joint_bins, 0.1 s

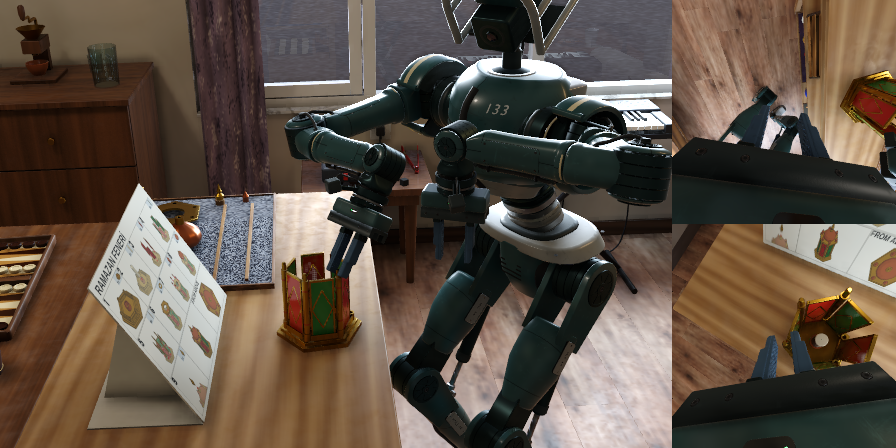R joints 82 9 -83 100 -131 91 -101, 493 56 159, 56 8 -82, 15 -99 1, 20. L joints 112 55 -101 129 -75 88 -71, 338 192 197, 0 0 -100, 60 -80 0, 40. Torso joints 344. Base. Camera 1233 1194 880, -49 -76 -42, -83 56 -3

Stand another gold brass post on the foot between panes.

131 128 131 128 132 130 127 46 128 128 128 128 128 128 128 93 128 128 128 128
